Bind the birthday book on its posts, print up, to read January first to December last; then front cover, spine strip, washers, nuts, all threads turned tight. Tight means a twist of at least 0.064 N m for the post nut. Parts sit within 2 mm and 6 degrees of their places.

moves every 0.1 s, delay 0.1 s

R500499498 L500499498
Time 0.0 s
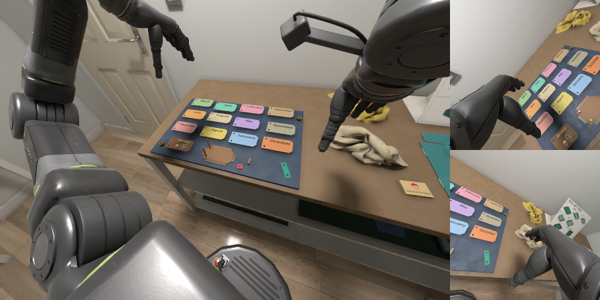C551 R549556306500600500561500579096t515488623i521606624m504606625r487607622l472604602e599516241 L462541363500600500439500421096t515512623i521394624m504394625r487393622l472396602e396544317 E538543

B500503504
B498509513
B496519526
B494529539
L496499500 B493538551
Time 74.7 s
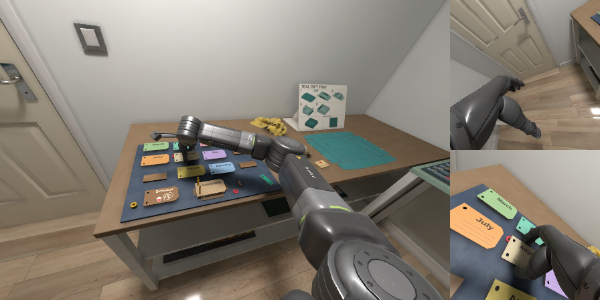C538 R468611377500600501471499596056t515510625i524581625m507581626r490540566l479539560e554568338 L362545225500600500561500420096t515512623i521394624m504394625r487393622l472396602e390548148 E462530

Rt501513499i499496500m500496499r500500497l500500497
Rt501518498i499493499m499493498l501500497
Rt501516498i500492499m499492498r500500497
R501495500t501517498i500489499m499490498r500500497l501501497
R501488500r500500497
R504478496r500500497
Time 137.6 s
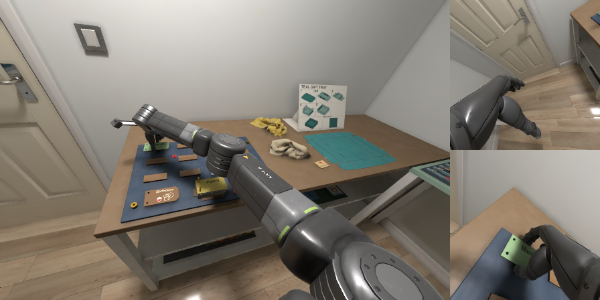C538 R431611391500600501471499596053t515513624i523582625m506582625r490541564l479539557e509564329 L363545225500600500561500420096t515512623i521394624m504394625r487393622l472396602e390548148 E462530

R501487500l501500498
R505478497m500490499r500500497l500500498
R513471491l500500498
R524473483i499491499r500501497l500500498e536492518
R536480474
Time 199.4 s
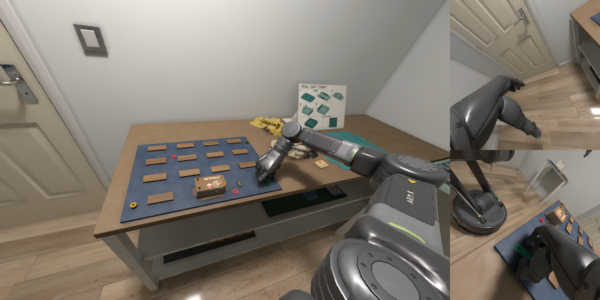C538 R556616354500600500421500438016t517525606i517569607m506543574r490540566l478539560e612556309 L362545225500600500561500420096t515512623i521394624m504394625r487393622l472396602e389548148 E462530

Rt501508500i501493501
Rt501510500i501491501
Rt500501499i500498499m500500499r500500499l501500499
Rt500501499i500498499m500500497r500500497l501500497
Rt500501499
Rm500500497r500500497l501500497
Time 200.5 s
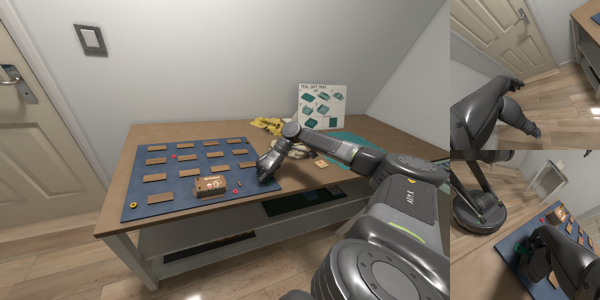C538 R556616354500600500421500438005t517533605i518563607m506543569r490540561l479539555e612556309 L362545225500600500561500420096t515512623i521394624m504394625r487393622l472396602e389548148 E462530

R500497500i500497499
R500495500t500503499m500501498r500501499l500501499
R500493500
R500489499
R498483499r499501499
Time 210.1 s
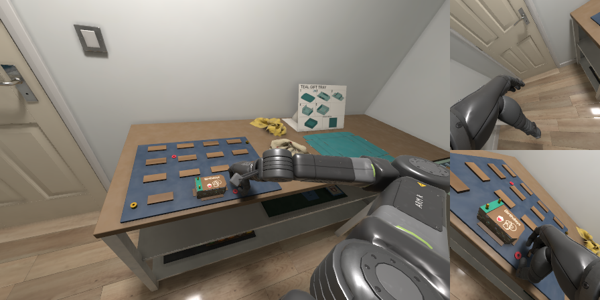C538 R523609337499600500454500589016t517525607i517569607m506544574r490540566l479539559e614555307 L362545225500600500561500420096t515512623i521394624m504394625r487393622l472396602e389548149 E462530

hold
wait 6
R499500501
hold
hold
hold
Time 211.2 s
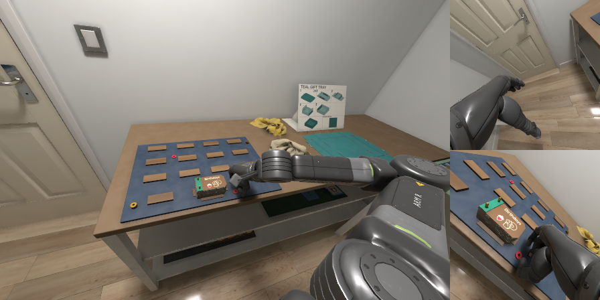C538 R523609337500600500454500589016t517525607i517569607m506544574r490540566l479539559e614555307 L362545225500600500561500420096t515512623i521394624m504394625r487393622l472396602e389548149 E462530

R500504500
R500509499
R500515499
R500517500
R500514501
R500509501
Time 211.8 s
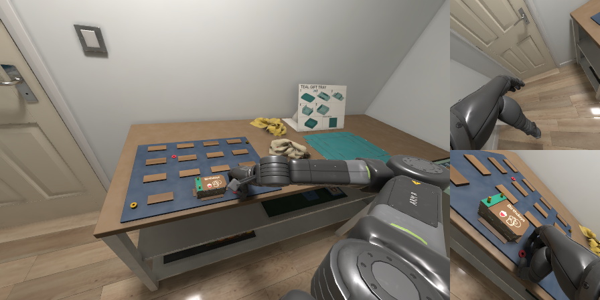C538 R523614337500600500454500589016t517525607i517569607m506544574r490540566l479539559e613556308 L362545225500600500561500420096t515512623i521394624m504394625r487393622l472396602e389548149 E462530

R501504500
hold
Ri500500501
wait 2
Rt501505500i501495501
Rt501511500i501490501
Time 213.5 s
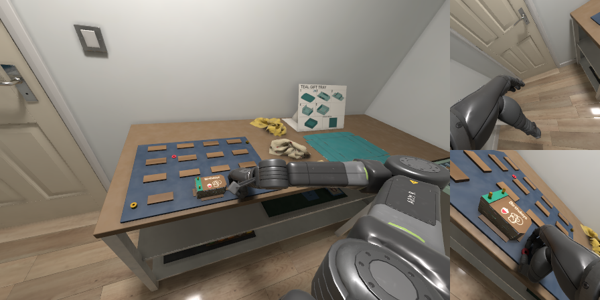C538 R523615337500600500454500589005t517533606i518562607m506544568r490540561l479540555e613556308 L362545225500600500561500420096t515512623i521394624m504394625r487393622l472396602e389548149 E462530

R499481500i501497499m500501498r500501498
R497472500500499500500t500503499l500501499
R492468502500490500500r500501499
R484471503500477500500
R473478505500466500500r500501499
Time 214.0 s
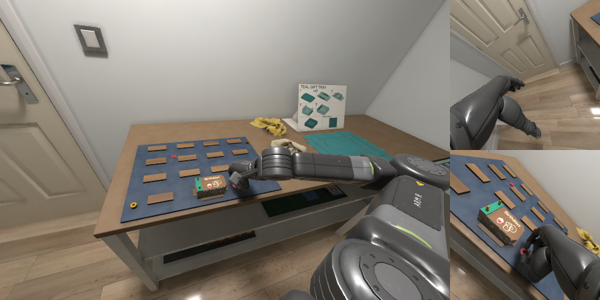C538 R522605337500600500451500587005t518533606i519562607m506545565r490541558l478541552e613555308 L362545225500600500561500420096t515512623i521394624m504394625r487393622l472396602e389548149 E462530

R461485508500461500500
R452491510500460500500e470500534
R447495511500460501500e461498538
R447498510500462501500
R452501509500464501500
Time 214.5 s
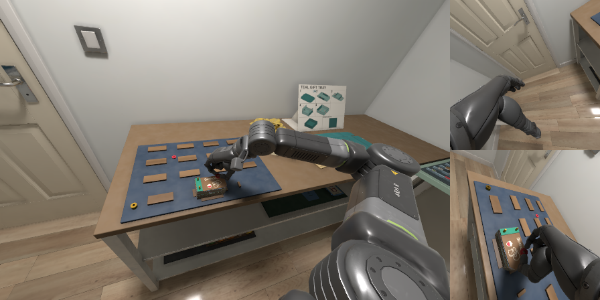C538 R503599341500600499410501543005t518533606i519562607m506545565r490542557l478541552e602555319 L362545225500600500561500420096t515512623i521394624m504394625r487393622l472396602e389548148 E462530

R460502507501469501500
R473503505501476501500
R485503503501485500500
R495501501500493500500
hold
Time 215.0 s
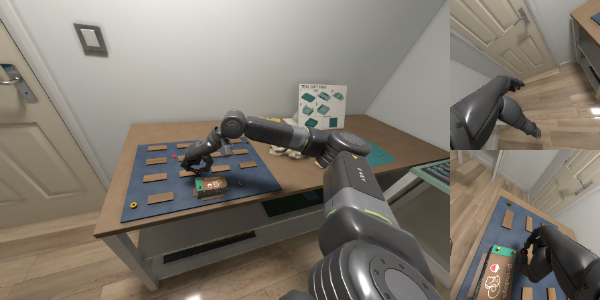C538 R486600344500600500400500498005t518533606i519562607m506545565r490542557l478541552e586555331 L362545225500600500561500420096t515512623i521394624m504394625r487393622l472396602e389548148 E462530

hold
hold
hold
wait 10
R504498494
R506499489
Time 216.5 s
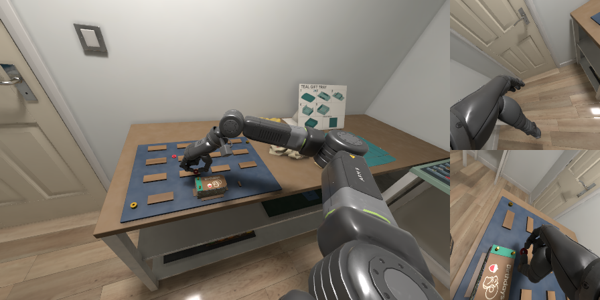C538 R486600344500600499400500497005t518533606i519562607m506545565r490542557l478541552e585555331 L362545225500600500561500420096t515512623i521394624m504394625r487393622l472396602e389548148 E462530

R507500487
R506502488
R505503493
R503504497
R501504499
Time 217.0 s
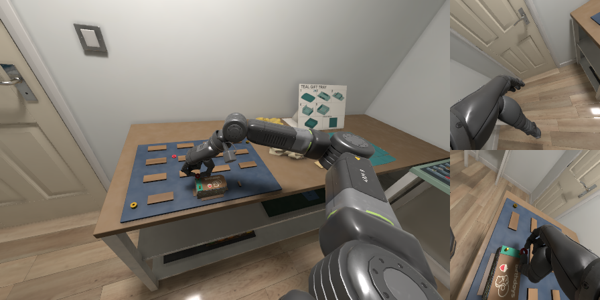C538 R488601339500600500400500497005t518533606i519562607m506545565r490542557l478541552e588556329 L362545225500600500561500420096t515512623i521394624m504394625r487393622l472396602e389548148 E462530

R500503500
hold
hold
hold
R501502499
R501504499
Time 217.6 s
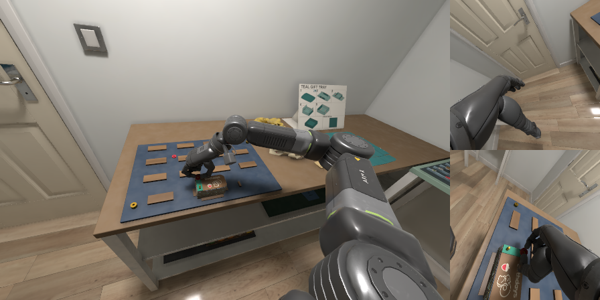C538 R488602339500600499400500497005t518533606i519562607m506545565r490542557l478541552e588556329 L362545225500600500561500420096t515512623i521394624m504394625r487393622l472396602e389548148 E462530

R501505499
R501503500
R501502500
hold
hold
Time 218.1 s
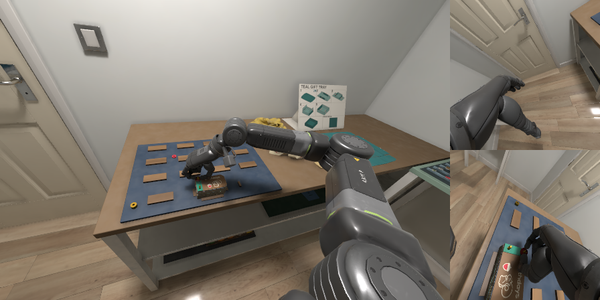C538 R488604339500600499400500497005t518533606i519562607m506545565r490542557l478541552e589557329 L362545225500600500561500420096t515512623i521394624m504394625r487393622l472396602e389548148 E462530

hold
R500500499
hold
hold
R501500500
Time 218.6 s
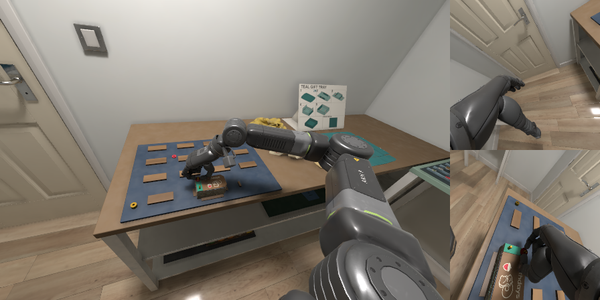C538 R488604339500600499400500497005t517533606i519561607m506545565r490542557l478541552e588557329 L362545225500600500561500420096t515512623i521394624m504394625r487393622l472396602e389548148 E462530

hold
hold
hold
Rt500502499i500498499
Rt499500500i500499500
Rt500499500i500501500
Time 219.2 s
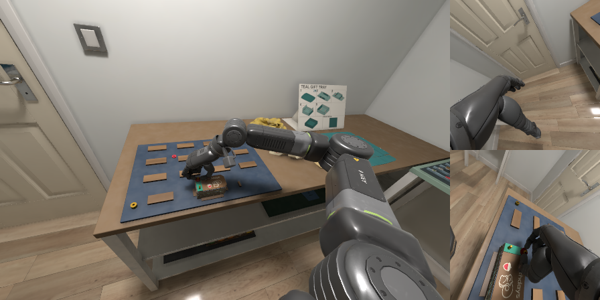C538 R488605339500600499400500497005t517533606i519561607m506545565r490542557l478541552e589557329 L362545225500600500561500420096t515512623i521394624m504394625r487393622l472396602e389548148 E462530

Rt500498500i500502500
Rt501497500i500503500
Rt500493501i499507500m500499504r500500502l500500502
Rt500493501m500499507r500497504
Rm500499507r500498506l501498505
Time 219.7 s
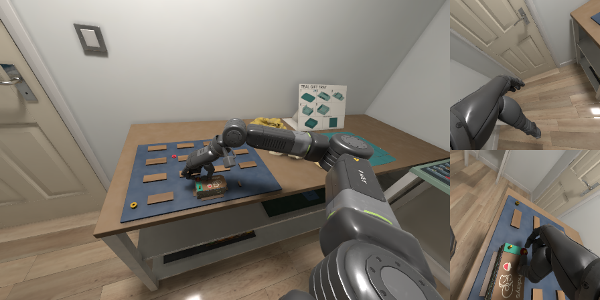C538 R488605339500600499400500497010t518530606i518565607m506544565r490542557l478541553e589557329 L362545225500600500561500420096t515512623i521394624m504394625r487393622l472396602e389548148 E462530

Rm500500505r500500504
Rm500500503r500501503l500500503
R501495500r500500502l500500502
R501489500m500500501r500500502l500500502
R496484506500505500500r500500502
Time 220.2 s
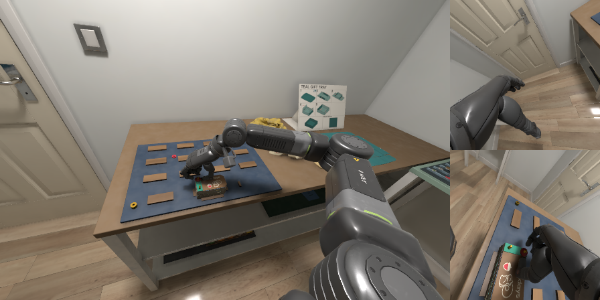C538 R488604339500600499400500497017t517525607i518569607m506543573r490540564l479540558e589557329 L362545225500600500561500420096t515512623i521394624m504394625r487393622l472396602e389548148 E462530

R487484517500516500500t500500499
R477488530500528500500e478491511
R470493539500536500500
R467499543501542500500
R465503545501545500500
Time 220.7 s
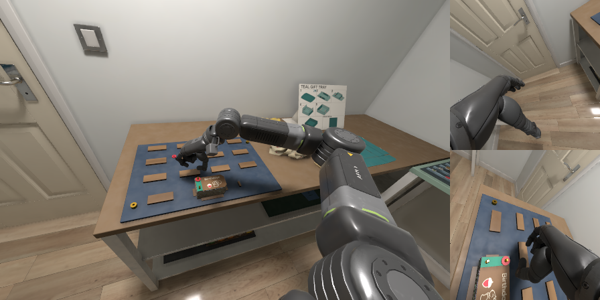C538 R481599349500600499404501527017t518525606i518569607m506544574r490541566l479539559e582554333 L362545225500600500561500420096t515512623i521394624m504394625r487393622l472396602e389548148 E462530

R466508545501544500500
R466511545501542500500
R467514543501539500500e442501509
R469515540501537500500e441501505
R476515532501530500500
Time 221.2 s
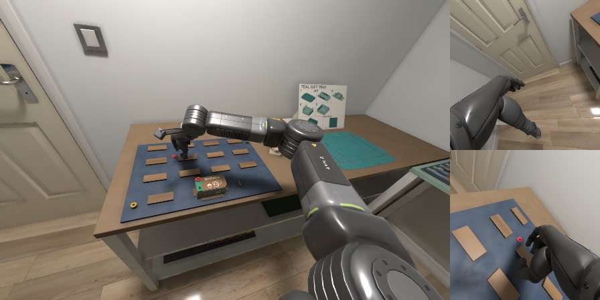C538 R464603370500600499443501582017t518525606i517569607m506544574r490541566l479539559e557554339 L362545225500600500561500420096t515512623i521394624m504394625r487393622l472396602e389548148 E462530

R486515519501519500500
R495513509501510500500
hold
hold
hold
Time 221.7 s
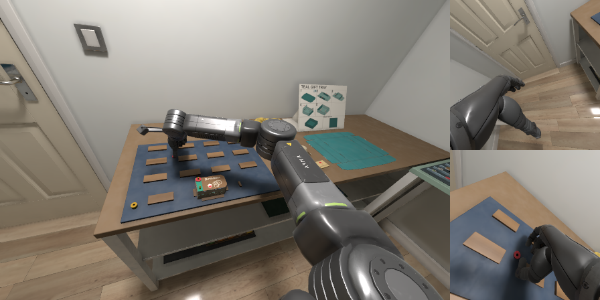C538 R457609379500600500471500596017t518525606i517569607m506544574r490541566l479539559e543556339 L362545225500600500561500420096t515512623i521394624m504394625r487393622l472396602e390548148 E462530

hold
hold
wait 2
R501503499
R500508498
R499515497
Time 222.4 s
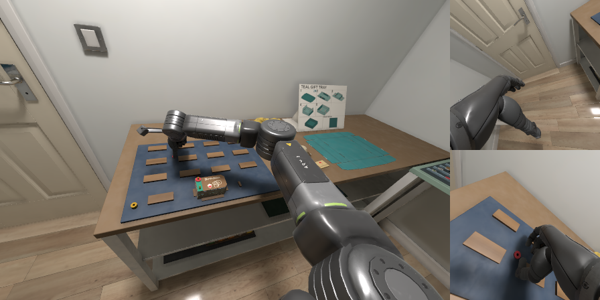C538 R457610379500600500471500596017t518525606i517569607m506544574r490541566l479539559e543556340 L362545225500600500561500420096t515512623i521394624m504394625r487393622l472396602e390548148 E462530

R498517497
R499514498
R500509499
hold
hold
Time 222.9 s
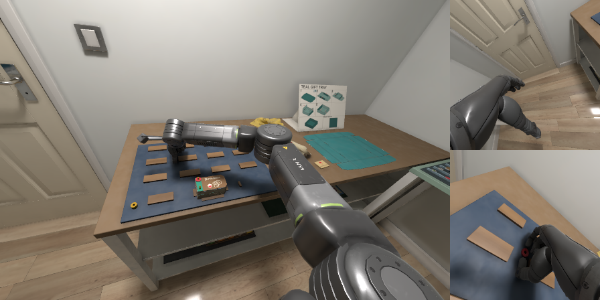C538 R457616378500600500471500596016t518525606i518569607m506544574r490541566l479539559e542559339 L362545225500600500561500420096t515512623i521394624m504394625r487393622l472396602e390548148 E462530

Ri499500501
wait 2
R502500500t500505500i500495500
Rt500511500i501490500
Rt500503500i500499500
Rt500502499i500498499m500500498r500500498l500500498
Rt500500499i500499499m500500497r500500497
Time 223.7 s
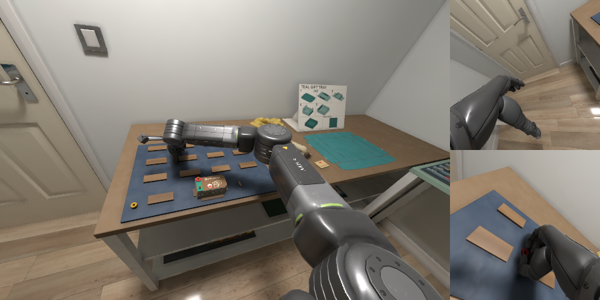C538 R457616379500600500471500596006t517532606i518563607m506544574r490541566l479539559e542560339 L362545225500600500561500420096t515512623i521394624m504394625r487393622l472396602e390548148 E462530

Rm500500497l501500497
Rt500502500i500497500m500500497r500500497
R501498500t500502500i500497500m500500497r500500497l501501498
R501496499m500500497l500500498
R501494499t500503499i500497499m500500497r500500497l500500498
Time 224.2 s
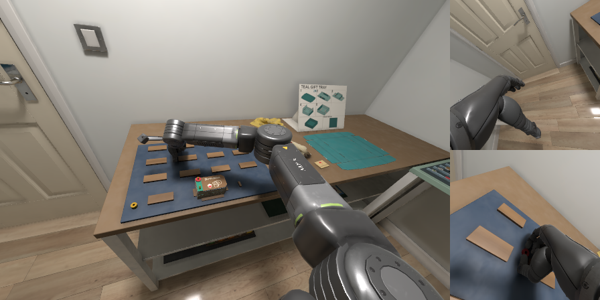C538 R457616379500600500471500596006t517532606i518562607m507544569r490541562l479540556e542560339 L362545225500600500561500420096t515512623i521394624m504394625r487393622l472396602e390548148 E462530

R501490500i501496499m500500497l500500498
R501486500r499501498l500501498
R503480498500498500500t501504499m500501498
R506474493500494500500l500501499e511486501
R513471485500486500500r500501499e525485501
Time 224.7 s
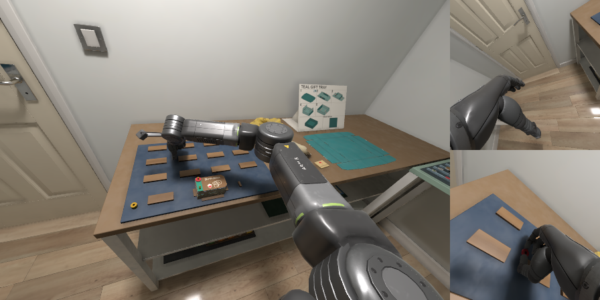C538 R457612378500600500470500595006t517532606i518562608m507544565r490541558l479540553e543558339 L362545225500600500561500420096t515512623i521394624m504394625r487393622l472396602e390548148 E462530

R522473473500476500500e541487500
R529479464500468500500e552493497
R532484460500462500500e554497494
R532488459500461500500e554499490
R532492457499462500500
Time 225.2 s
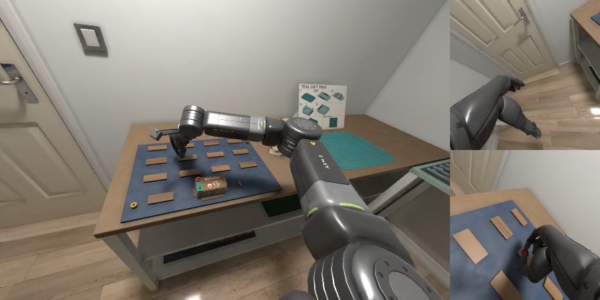C538 R466600366500600501435500576006t518532607i518562608m507545565r490542558l478541552e561553339 L362545225500600500560500420096t515512623i521394624m504394625r487393622l472396602e389548148 E462530

R533495456499464500500
R534499454499464500500
R533500457499466500500
R531501460499469500500
R525502468499474500500
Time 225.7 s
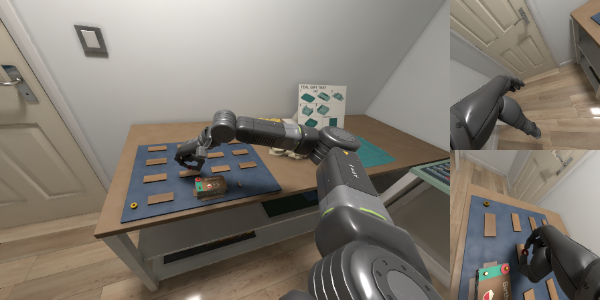C538 R481599345500600501404500526006t518532607i518562608m507545565r490542558l478541552e583554332 L362545225500600500561500420096t515512623i521394624m504394625r487393622l472396602e389548148 E462530

R518503476499480500500
R510502487499487500500
R504501494
hold
hold
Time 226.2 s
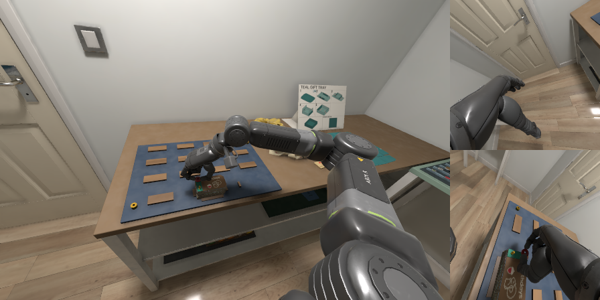C538 R488600335500600500400500497006t518532607i518562608m507545565r490542558l478541552e590556329 L362545225500600500561500420096t515512623i521394624m504394625r487393622l472396602e389548148 E462530

R501500500
hold
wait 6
R503499494
R505499489
R506501486
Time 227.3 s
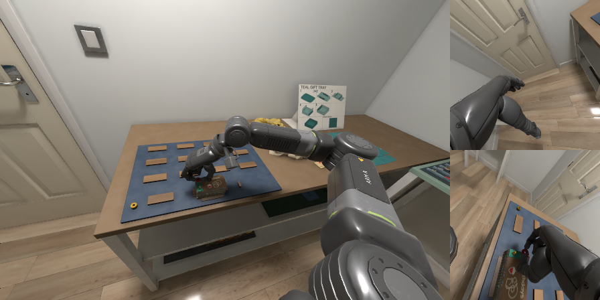C538 R489600334500600500400500497006t518532607i518562608m507545565r490542558l478541552e590556328 L362545225500600500561500420096t515512623i521394624m504394625r487393622l472396602e389548148 E462530

R506502487
R504504492
R502504496
R501504499
R501503500
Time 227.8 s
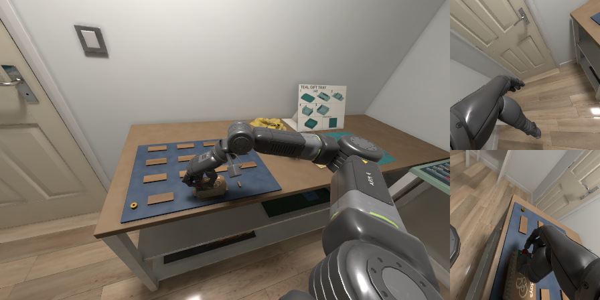C538 R491602330500600500400500498006t518532607i518562608m507545565r490542558l478541552e592556327 L362545225500600500561500420096t515512623i521394624m504394625r487393622l472396602e389548148 E462530

R501502500
hold
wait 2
R500501500
R500503500
R501505500
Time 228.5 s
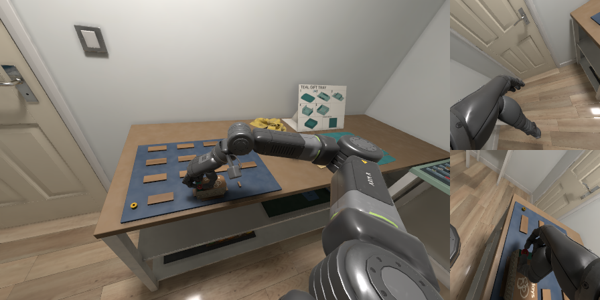C538 R491603330500600500400500498006t518532607i518562608m507545565r490542558l478541552e592556327 L362545225500600500561500420096t515512623i521394624m504394625r487393622l472396602e389548148 E462530

R501504500
hold
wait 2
R500500500
R501501500
R501501500
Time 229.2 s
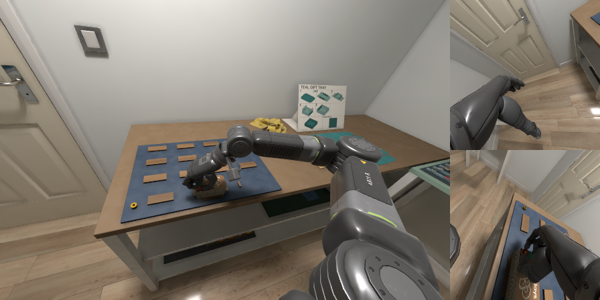C538 R491605330500600500400500497006t518532607i518562608m507545565r490542558l478541552e592557327 L362545225500600500561500420096t515512623i521394624m504394625r487393622l472396602e389548148 E462530

hold
hold
Rt499503499
Rt500501500i500499500
Rt500499500i500501500
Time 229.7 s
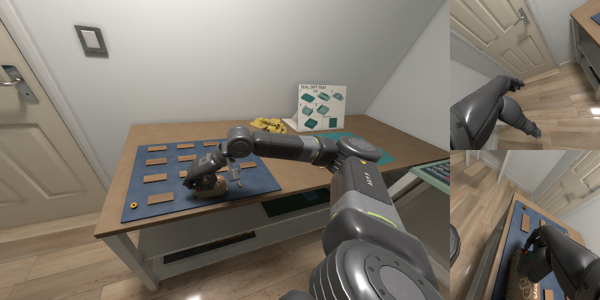C538 R491605330500600500400500498006t518532607i518562608m507545565r490542558l478541552e592557327 L362545225500600500561500420096t515512623i521394624m504394625r487393622l472396602e389548148 E462530

Ri500502500
Rt501497501i500503500
Rt500493501i499506500m500499504r500500502l500499502
Rt499493501i499506500m500500506l501498503
Rm500499507r500499506l500499505
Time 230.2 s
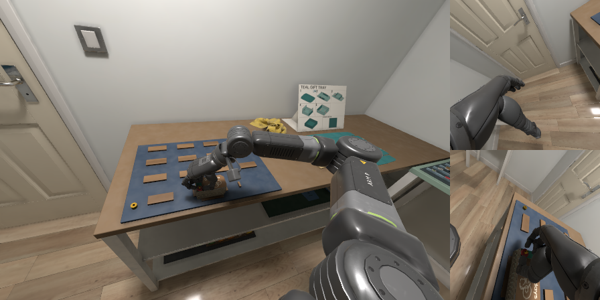C538 R491605330500600500400500497012t518528607i518566608m507544567r490542559l478540553e592557327 L362545225500600500561500420096t515512623i521394624m504394625r487393622l472396602e389548148 E462530

Rt499499499m500500505l500499504
Rm500500504r500499505l500500504
R500498500t500500499
R500494500
R501488500r500500501
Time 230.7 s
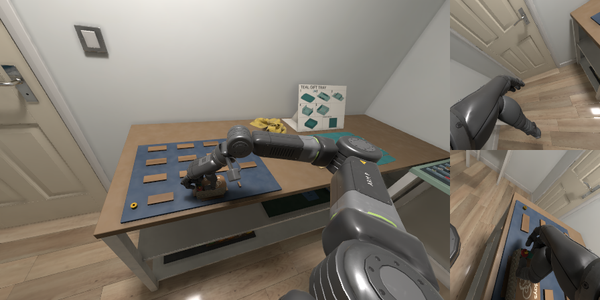C538 R491605330500600500400500497016t517525607i517569608m507544574r490540565l478539559e592557327 L362545225500600500561500420096t515512623i521394624m504394625r487393622l472396602e389548148 E462530

R501480499e501491500
R501474499
R501475499
R500481500500499500500
R501490500
